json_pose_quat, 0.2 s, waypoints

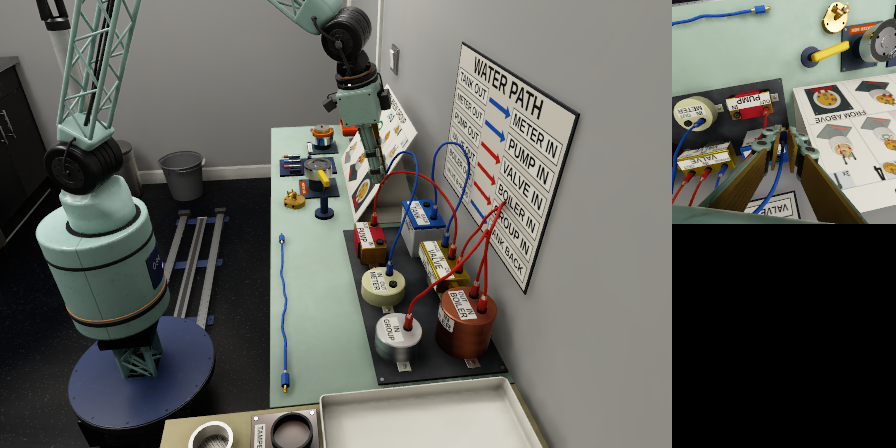R 780 -181 190, 26 8 -96, 29 94 15, 13. Camera 554 -1172 701, 10 83 -55, 99 -12 0
{"arm": {"position": [0.780, -0.181, 0.190], "rotation": [0.122, 0.156, 0.979, 0.058], "gripper": 0.013}}

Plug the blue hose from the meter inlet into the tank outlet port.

{"arm": {"position": [0.829, -0.192, 0.198], "rotation": [0.196, 0.116, 0.973, 0.030], "gripper": 0.000}}
